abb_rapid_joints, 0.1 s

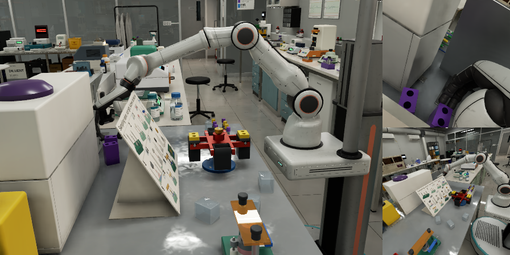R joints 7 37 73 12 42 -32, 832 -14 934, -1 16 -99, 100 4 0, 44, tips 21 33 176, 33 98 178, 9 97 178, -14 57 89, -30 56 80. Torso joints 449. Base. Camera 652 1279 1374, -10 -94 -31, -99 11 -2
MoveAbsJ [7.3,37.5,73.0,12.3,41.6,-32.1], vmax, fine, tool0;
g_MoveTo 43.6;
Set_thumb [21.3,32.6,176.5];
Set_index [33.3,97.8,177.7];
Set_middle [8.5,97.3,177.8];
Set_ring [-14.1,56.9,88.5];
Set_little [-29.8,56.2,79.7];
Set_torso [449.0];
Set_base [0.0,0.0,0.0];

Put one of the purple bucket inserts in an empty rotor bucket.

MoveAbsJ [7.2,37.0,73.2,11.6,41.7,-31.1], vmax, fine, tool0;
g_MoveTo 28.5;
Set_thumb [22.4,50.0,172.9];
Set_index [32.5,90.5,176.0];
Set_middle [8.1,87.5,175.0];
Set_ring [-14.1,57.9,84.6];
Set_little [-29.3,56.9,76.7];
